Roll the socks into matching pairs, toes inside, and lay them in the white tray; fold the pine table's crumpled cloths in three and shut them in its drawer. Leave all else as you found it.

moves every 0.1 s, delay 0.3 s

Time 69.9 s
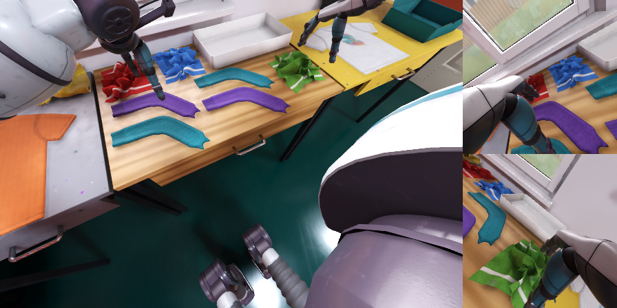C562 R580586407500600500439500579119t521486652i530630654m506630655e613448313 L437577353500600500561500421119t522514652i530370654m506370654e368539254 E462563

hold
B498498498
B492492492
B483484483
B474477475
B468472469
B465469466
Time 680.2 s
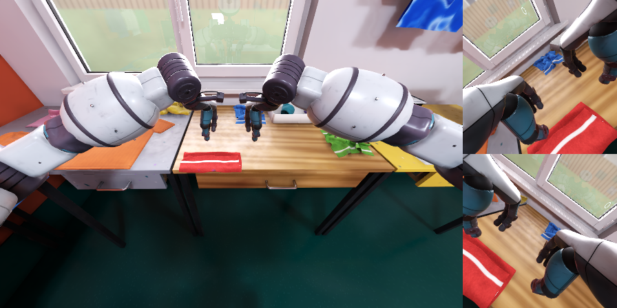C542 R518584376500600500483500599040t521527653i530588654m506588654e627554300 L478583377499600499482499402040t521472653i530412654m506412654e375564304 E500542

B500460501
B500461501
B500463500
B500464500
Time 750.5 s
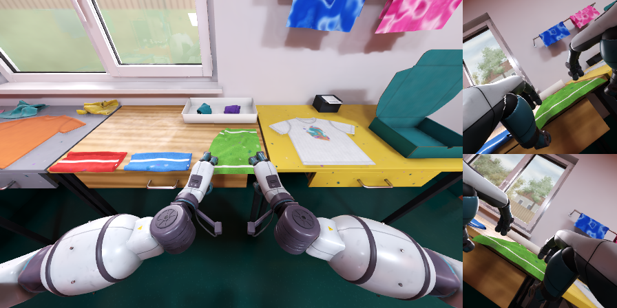C542 R519613347488567573490426566066t521514653i530601654m506602654e639605251 L480612348514567573488574434066t521486653i530399654m506399655e358607257 E500542

hold
hold
R500501500
hold
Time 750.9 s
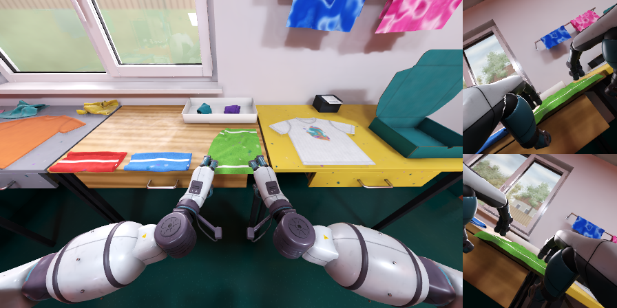C542 R519615347487564575490424564066t521514653i530601654m506602654e639606249 L480615348514565575488576436066t521486653i530399654m506399655e358609255 E500542

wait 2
R500502506 L500501506
R501502512 L500502512
R501503515 L500502515
R501502515 L501502515
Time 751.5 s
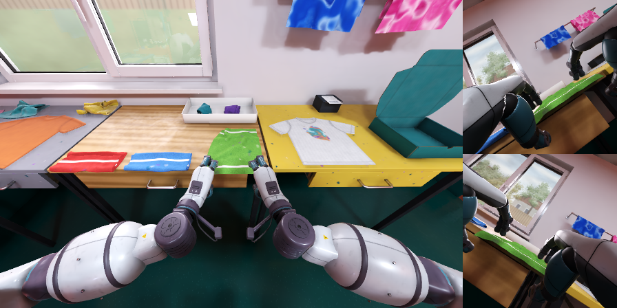C542 R519616348488565575490424564066t521514653i530601654m506602654e638607249 L480615349514565575488576436066t521486653i530399654m506399655e358609256 E500542

R500502514 L501502514
R500502513 L500502513e502498507
R500501509 L499502509
hold
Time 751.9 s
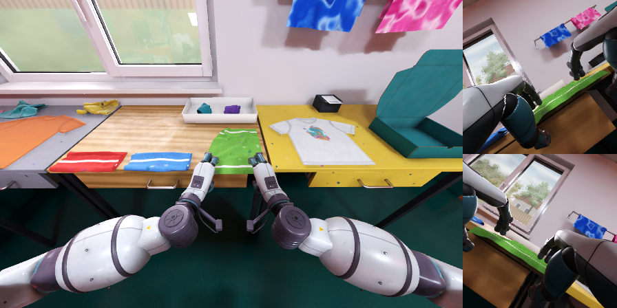C542 R519617354488565575490424564066t521514653i530601654m506602654e637607251 L480616355514565575488576436066t521486653i530399654m506399655e360609258 E500542

hold
R500500499
Rt500502500i500498500m500499500 Lt500498500i500502500m500502499
R500500499t500505500i500495500m500495500 L500499499t500495500i500505500m500506499
